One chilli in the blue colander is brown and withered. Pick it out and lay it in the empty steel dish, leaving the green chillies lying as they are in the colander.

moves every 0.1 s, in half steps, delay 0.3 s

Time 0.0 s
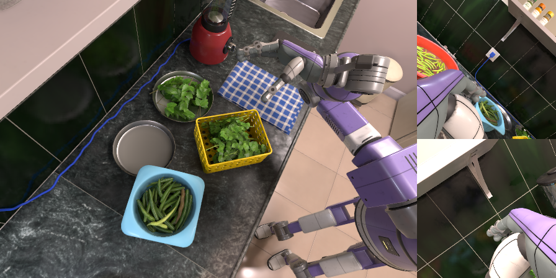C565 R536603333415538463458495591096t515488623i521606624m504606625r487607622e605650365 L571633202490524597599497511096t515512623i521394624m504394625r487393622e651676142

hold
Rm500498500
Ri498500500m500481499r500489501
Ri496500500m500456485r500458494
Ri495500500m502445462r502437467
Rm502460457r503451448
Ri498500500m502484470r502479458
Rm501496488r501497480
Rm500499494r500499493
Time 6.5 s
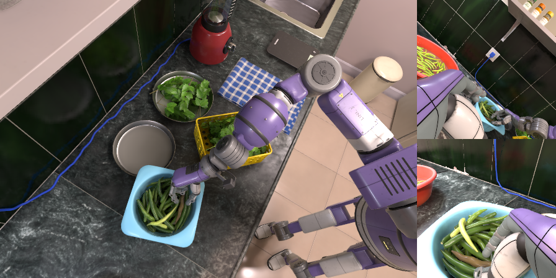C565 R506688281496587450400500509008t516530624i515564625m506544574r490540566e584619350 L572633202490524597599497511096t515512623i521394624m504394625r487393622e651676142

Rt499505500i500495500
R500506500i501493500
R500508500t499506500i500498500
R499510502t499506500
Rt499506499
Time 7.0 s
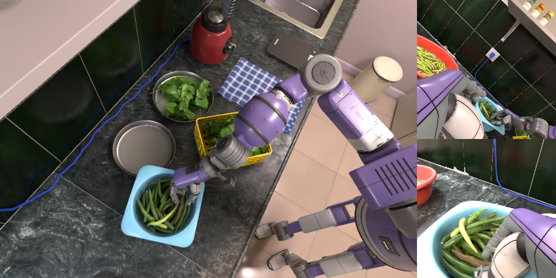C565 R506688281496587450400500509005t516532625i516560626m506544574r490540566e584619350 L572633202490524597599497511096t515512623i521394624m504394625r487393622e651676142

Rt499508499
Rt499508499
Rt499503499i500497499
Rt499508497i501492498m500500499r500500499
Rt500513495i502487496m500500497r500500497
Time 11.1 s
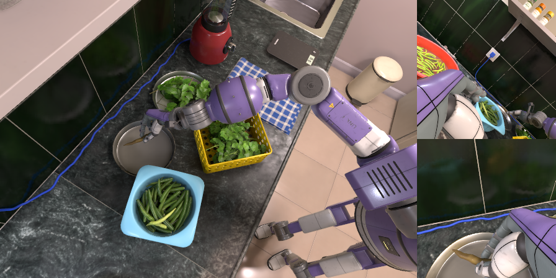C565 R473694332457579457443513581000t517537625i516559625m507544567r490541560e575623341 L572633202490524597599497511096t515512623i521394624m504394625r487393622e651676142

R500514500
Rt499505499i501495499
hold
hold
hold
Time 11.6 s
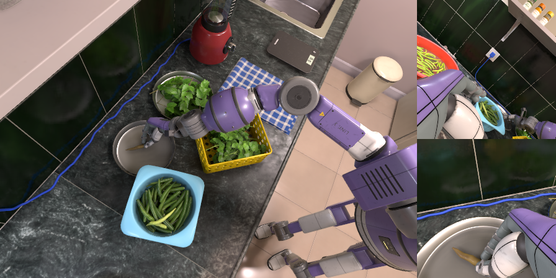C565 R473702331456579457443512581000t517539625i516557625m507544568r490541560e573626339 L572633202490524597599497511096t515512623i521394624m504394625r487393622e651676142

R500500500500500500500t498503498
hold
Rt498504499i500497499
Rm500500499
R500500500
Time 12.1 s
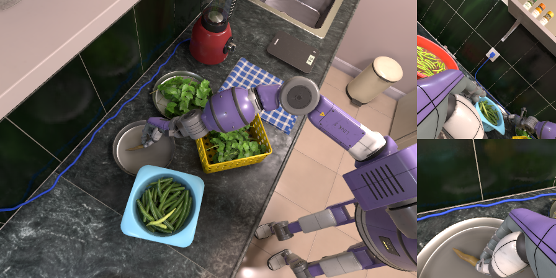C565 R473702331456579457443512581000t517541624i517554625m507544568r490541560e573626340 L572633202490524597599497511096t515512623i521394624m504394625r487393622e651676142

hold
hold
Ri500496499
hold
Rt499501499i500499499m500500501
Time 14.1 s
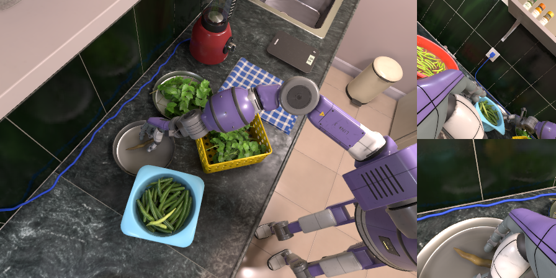C565 R473702331456579457443512581023t515520625i515573625m507543574r490540566e574626340 L571633202490524597599497511096t515512623i521394624m504394625r487393622e651676142

R500450500
R502428501
R509410499
R519402497
R533406492
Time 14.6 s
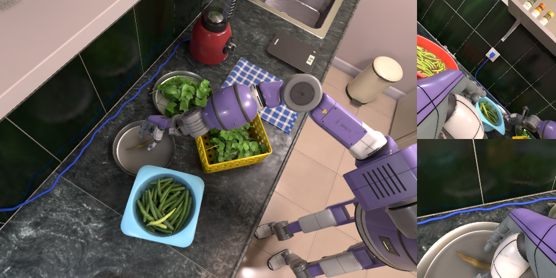C565 R473695331456579457443512581023t515520625i515573625m507543574r490540566e576622342 L571633202490524597599497511096t515512623i521394624m504394625r487393622e651676142

R547412489
R552430488
R545448490
R529470492
R513488494
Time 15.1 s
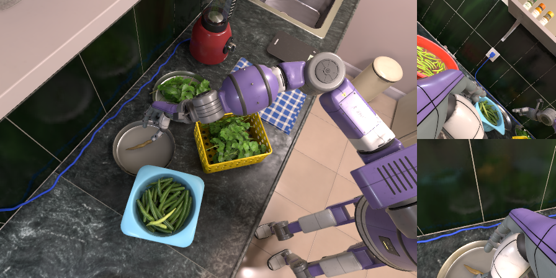C565 R481670330456579457443512582023t515520625i515573625m507543574r490540566e589616353 L572633202490524597599497511096t515512623i521394624m504394625r487393622e651676142

R503500499
hold
hold
hold
hold
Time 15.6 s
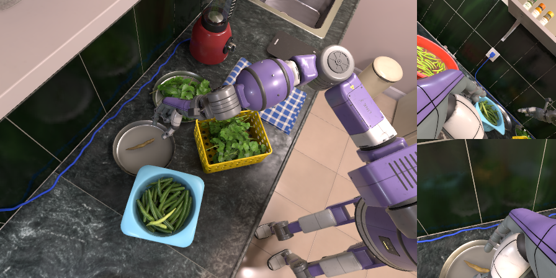C565 R486665328456579457443512581023t515520625i515573625m507543574r490540566e592617356 L571633202490524597599497511096t515512623i521394624m504394625r487393622e651676142

hold
hold
hold
hold
hold
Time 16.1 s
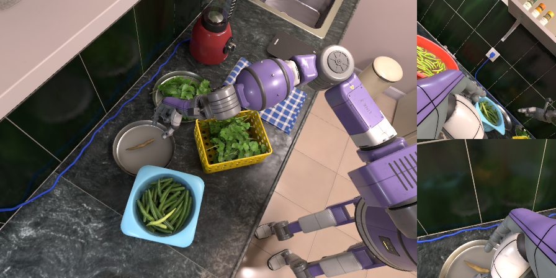C565 R486665328456579457443512581023t515520625i515573625m507543574r490540566e592617356 L571633202490524597599497511096t515512623i521394624m504394625r487393622e651676142

hold
hold
hold
hold
hold
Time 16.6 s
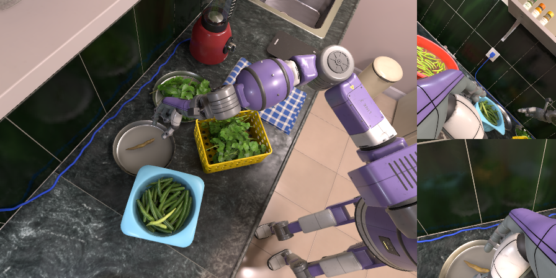C565 R486665328456579457443512581023t515520625i515573625m507543574r490540566e592617356 L572633202490524597599497511096t515512623i521394624m504394625r487393622e651676142

done
